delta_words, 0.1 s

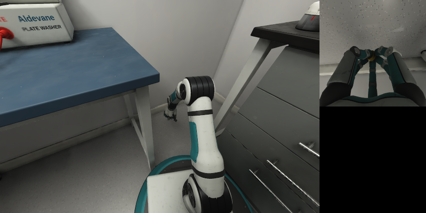R 91 784 647, -2 98 19, -80 -13 58, 14, tips 0 -16 146, 18 -5 147, 8 11 145, -9 12 145, -19 -5 146. Base. Head -8 45. Camera 972, 0 71 71, 100 0 0

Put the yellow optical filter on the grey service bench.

R right 3 up 21 near 43 tipnear 2 close 14t500511493i481501490m497493496r504491495l518502490 B500500500
